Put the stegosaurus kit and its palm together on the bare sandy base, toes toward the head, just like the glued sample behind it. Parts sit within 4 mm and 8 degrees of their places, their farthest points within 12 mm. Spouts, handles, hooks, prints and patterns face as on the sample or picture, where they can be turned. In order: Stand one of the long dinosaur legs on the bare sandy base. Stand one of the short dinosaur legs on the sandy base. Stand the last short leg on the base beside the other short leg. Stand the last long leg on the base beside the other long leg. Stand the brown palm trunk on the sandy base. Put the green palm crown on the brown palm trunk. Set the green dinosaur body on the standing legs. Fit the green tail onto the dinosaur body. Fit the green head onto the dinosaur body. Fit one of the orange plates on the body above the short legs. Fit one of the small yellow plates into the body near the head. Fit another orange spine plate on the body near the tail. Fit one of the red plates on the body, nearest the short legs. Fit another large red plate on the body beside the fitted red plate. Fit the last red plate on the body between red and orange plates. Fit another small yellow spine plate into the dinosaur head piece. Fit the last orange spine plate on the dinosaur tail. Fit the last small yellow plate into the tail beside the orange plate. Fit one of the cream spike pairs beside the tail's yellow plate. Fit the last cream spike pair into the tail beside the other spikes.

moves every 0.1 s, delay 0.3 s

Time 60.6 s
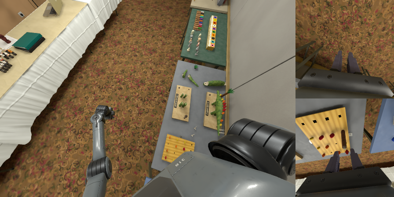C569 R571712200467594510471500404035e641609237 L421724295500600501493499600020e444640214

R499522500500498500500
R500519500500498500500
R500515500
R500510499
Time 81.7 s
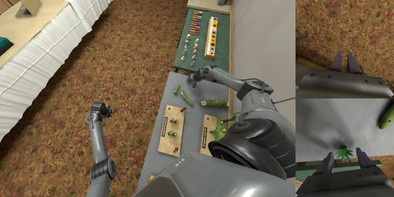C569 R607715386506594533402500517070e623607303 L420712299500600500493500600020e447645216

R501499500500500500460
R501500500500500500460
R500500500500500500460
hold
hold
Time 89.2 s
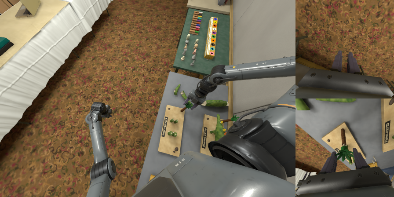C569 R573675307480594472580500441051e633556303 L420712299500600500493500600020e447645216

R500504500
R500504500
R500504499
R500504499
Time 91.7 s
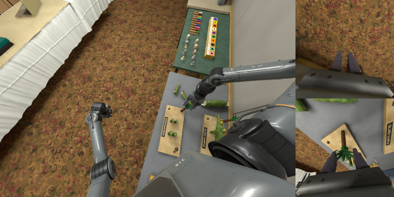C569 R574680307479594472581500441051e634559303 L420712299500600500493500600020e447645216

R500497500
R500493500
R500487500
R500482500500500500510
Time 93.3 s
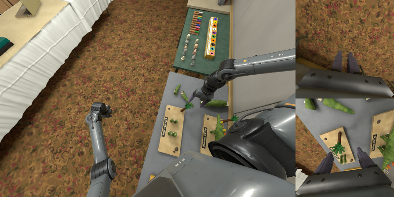C569 R583667309487595473593503464074e630541301 L420712299500600500493500600020e447645216

R522508505505482499500
R522509505504482500500
R523509506503482499500
R522508506503482499500
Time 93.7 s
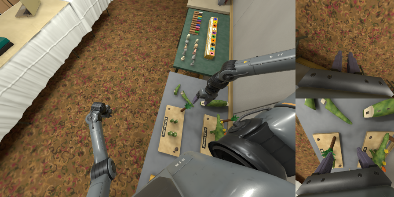C569 R593671311494597477600504492074e629540302 L420712299500600500493500600020e447645216

R522508505502482499500
R522508504501482498500
R522508505501482498500e496502506
R522508505501482498500e495501506
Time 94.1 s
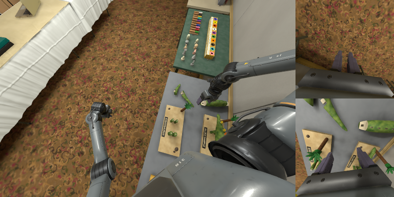C569 R603675314501598481598503520074e628540303 L420712299500600500493500600020e447645216

R522508505501482498500
R522509505501482498500
R522509506501482498500
R522508506501482498500
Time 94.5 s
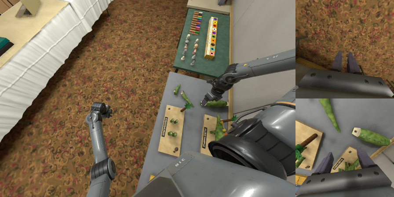C569 R612679316509598483589500546074e627541305 L420712299500600500493500600020e447645216

R522508505500482498500
R521508505499482498500
R522508505499482497500
R522508505498482497500
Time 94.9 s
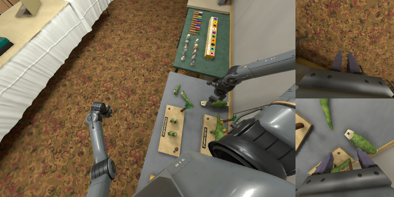C569 R622682318516598488573497569074e626543306 L420712299500600500493500600020e447645216

R522508504498482497500
R522508505498482496500
R522508505498483496500
R522508505498483496500
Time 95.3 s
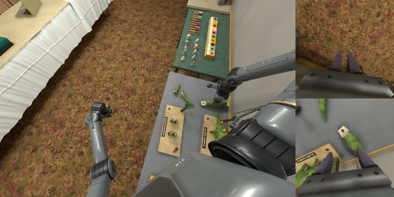C569 R632686321522597491551497586074e626546308 L420712299500600500493500600020e447645216

R521507505498483497500
R519507505498484497500
R517508504498486497500
R513508503498489498500
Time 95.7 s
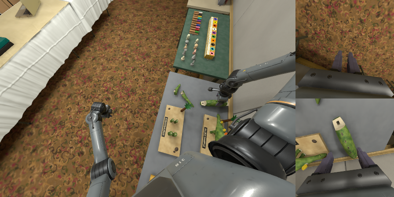C569 R642690323530595495525498597074e626550309 L420712299500600500493500600020e447645216

R508507502499493499500
R504506502500497499500
R502506501
R500505500
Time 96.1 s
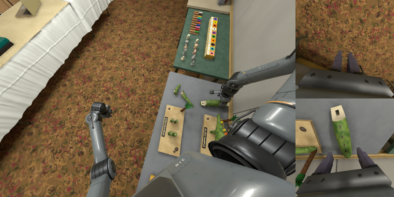C569 R649693325534594498506500600074e627553309 L420712299500600500493500600020e447645216

R500503500
R500502500
hold
hold
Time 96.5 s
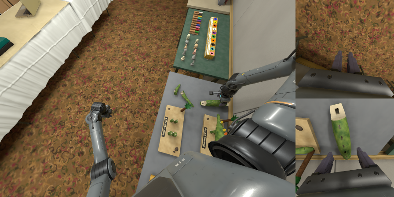C569 R649695325534594498505500600074e628556309 L420712299500600500493500600020e447645216

hold
R500504500
R500509500
R500516500
R500522500
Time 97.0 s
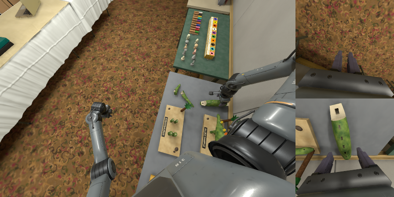C569 R649696325535594498505500600074e629557309 L420712299500600500493500600020e447645216

R500526499
R500526499
R500523499
R500518500
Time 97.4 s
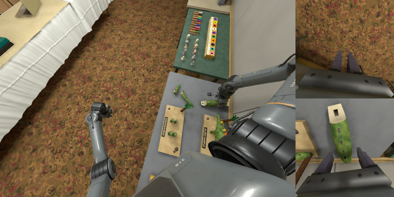C569 R649702325534594498505500600074e632565306 L420712299500600500493500600020e447645216

R500513500
R500508501
hold
hold
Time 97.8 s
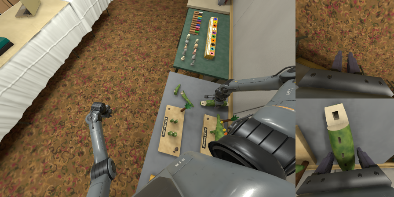C569 R650712324535594498505500600074e636577300 L420712299500600500493500600020e447645216

R500500500500500500460
R500500500500500500460
R500500500500500500460
hold
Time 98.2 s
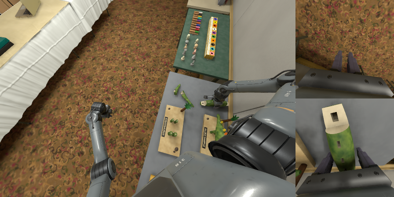C569 R650715325535594498505500600074e637580299 L420712299500600500493500600020e447645216

hold
R500500499500500500460
R500500500500500500490
R500500500500500500490
R500500500500500500490
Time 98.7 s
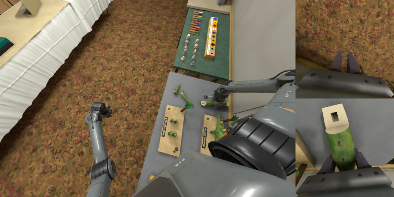C569 R650715325535594499505500600056e637580299 L420712299500600500493500600020e447645216

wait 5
R500497500
R500493500
R500487500
R500482501
R500481502
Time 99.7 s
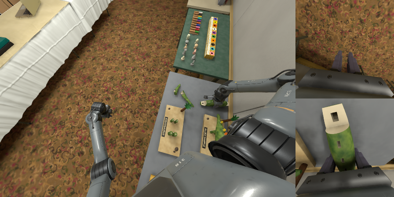C569 R649714324534594498505500600056e637579299 L420712299500600500493500600020e447645216

R500484500
R500488499
R500491500
R499492500
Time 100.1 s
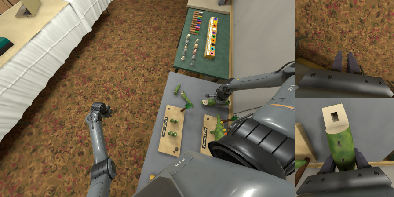C569 R649707325534594499505500600056e634571303 L420712299500600500493500600020e447645216

R499492500500499500500
R500491501
R500491500
R500490501
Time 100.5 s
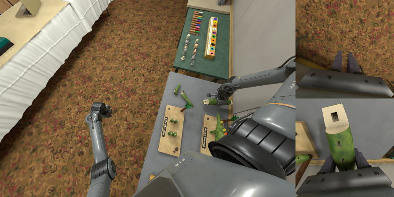C569 R649703324534594499504500600056e632566306 L420712299500600500493500600020e447645216

R500490500
R500490500
R500491500
R500491500
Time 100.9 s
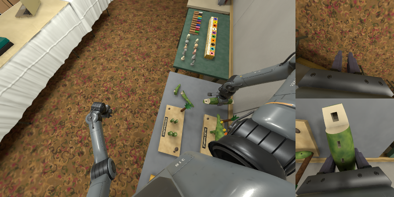C569 R649699325534594499504500600056e630561307 L420712299500600500493500600020e447645216

R501491500
R501491501
R500493501
R500495500
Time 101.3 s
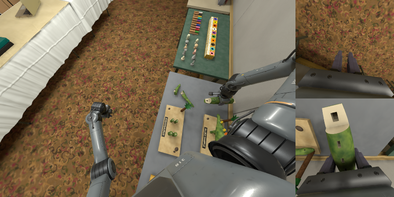C569 R649696324534594499504500600056e628557309 L420712299500600500493500600020e447645216

R500497500
hold
hold
hold
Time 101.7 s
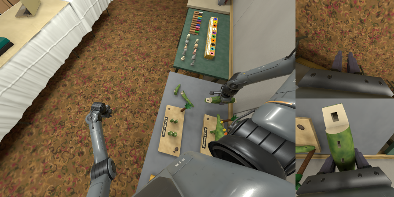C569 R649693324534594499504500600056e627554309 L420712299500600500493500600020e447645216

hold
R500495500e497495502 L500496500e500496500
R500489500e497489502 L500490500e500490500
R500483501e499483501 L500484501e500483500
R501478501e499478501 L501479501e501480500
R501473500e497473501 L501474500e502479500
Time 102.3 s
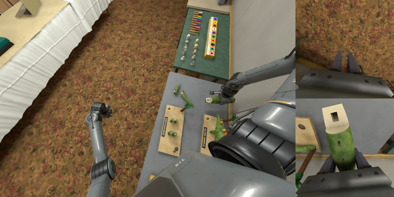C569 R648689319534594499504500600056e626550305 L419707294500600500493500600020e447641211

R500473500e497473501 L500475500e501479500
R500477500e499477500 L500479500e500479500
R500480500e500480500 L500480500e499479500
R500480500e500480500 L500480500e499479500
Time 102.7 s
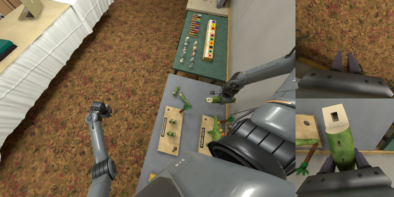C569 R649687320534594499503500600056e626549306 L420705292500600500492500600020e449641209

R500478500e500478500 L500479501e500479500
R500478500e500479500 L500480500e500479500
R500479500e500479500 L500480500e500479500
R500479500e500479500 L500480500e500479500
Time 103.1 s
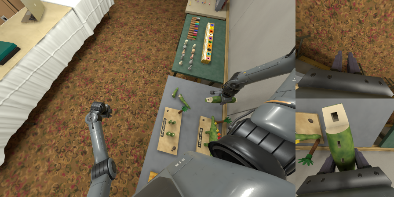C570 R649695318534594499504500600056e625556304 L420713293500600500493500600020e447649210

R500478500e500478500 L500478500e500479500
R500480501e501480500 L501481500e499479500
R500485500e503486499 L500486500e498479500
R500492500 L500493500e498487500
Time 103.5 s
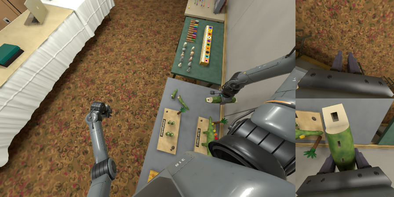C569 R647690320534594499502500600056e624552306 L419709291500600500492500600020e448644208

hold
hold
hold
hold
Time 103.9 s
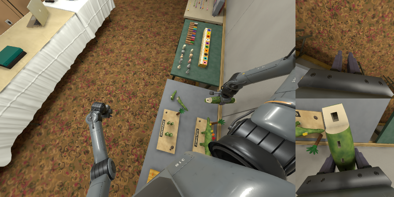C569 R646693320534594499505500600056e624554306 L417712296500600500494500600020e444644213

R500498500500501500500
R496499497500503500500
R489500494500505501500
R479501489501510502500
R471502485502515502500
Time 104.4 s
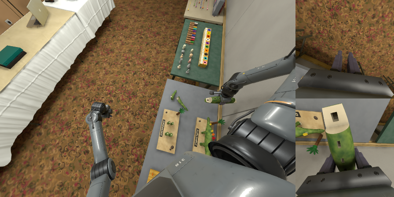C570 R654694317534594499504500600056e632554302 L426712288500600500492500600020e454645205

R467503483502517503500
R465503482501517503500
R465503481501518503500
R464503481502518503500
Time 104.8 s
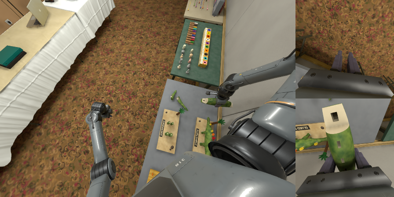C570 R644695311531595495522498598056e633555301 L426712288500600500492500600020e454645205

R465503481502518503500
R464503482502518503500
R465502481500518502500
R464502481499518502500
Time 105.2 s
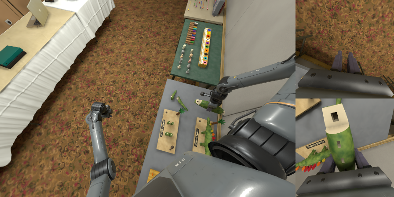C570 R628697302524596490547498588056e635558300 L426712288500600500492500600020e454645205

R464503482499518502500
R465503481499518501500
R465503481499519501500
R464503482499519501500
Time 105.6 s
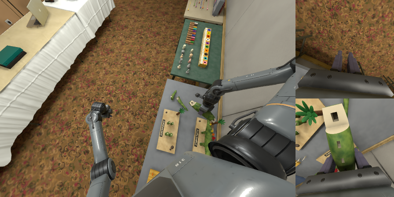C570 R612698294517597484570499571056e638565297 L426712288500600500492500600020e454645205

R464503482499518501500
R464503481499518501500
R465503481498518500500
R465502481497518500500
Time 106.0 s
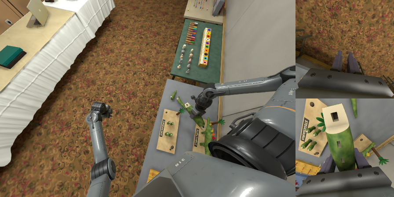C570 R597700285510597479588501548056e641577293 L426712288500600500492500600020e454645205

R464502481497518500500
R465503481497518499500
R465503481496518499500
R465503482496518499500
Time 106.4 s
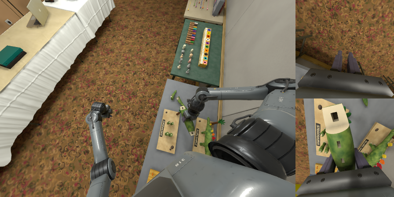C570 R581701276503596474598503522056e641593288 L426712288500600500492500600020e454645205

R467505484497517499500e486528495
R470508485497515499500e486524497
R477514488498512500500e488521494
R483520491498508500500
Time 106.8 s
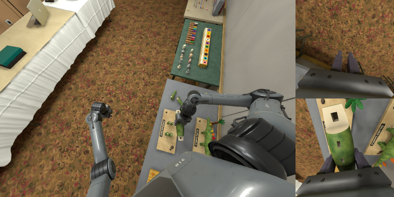C570 R565703268497595469600501494056e636609284 L426712288500600500492500600020e454645205

R491526494499505500500
R496530498
R499529499
R500525501500500500500
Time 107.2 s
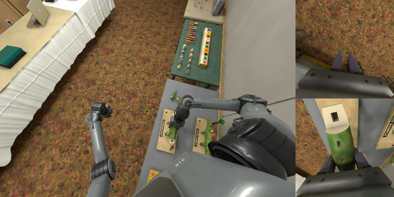C570 R556711263493594466598500478056e630619281 L426712288500600500492500600020e454645205

R500518501
R500510501
R500503500
R500500500
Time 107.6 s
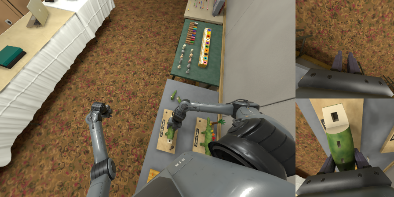C570 R556723262492594466597500477056e627625277 L426712288500600500492500600020e454645205

hold
hold
R500499501
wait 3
R501501500
R501502501500501500500
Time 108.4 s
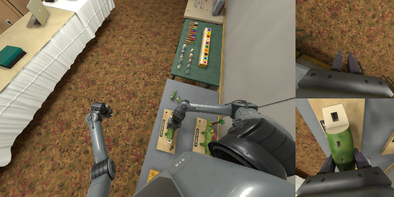C570 R555725263492594467597500477056e626626276 L426712288500600500492500600020e454645205

R501504500
R500505500
R500503500
R500501501
hold
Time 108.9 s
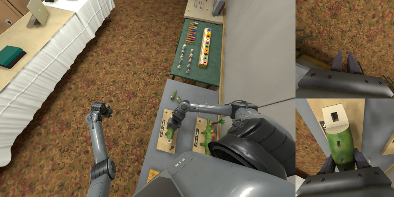C570 R556727263492594467597500476056e626627276 L426712288500600500492500600020e454645205

hold
hold
hold
hold
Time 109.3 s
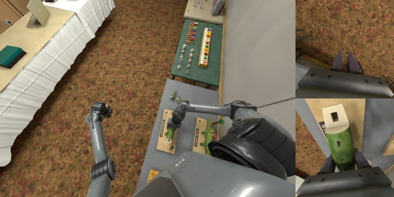C570 R556728263492594467597500476056e626627276 L426712288500600500492500600020e454645205

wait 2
R500500500
R500501499499500500500
R500502499
R500502500
R500503500
R501504500
R501504500
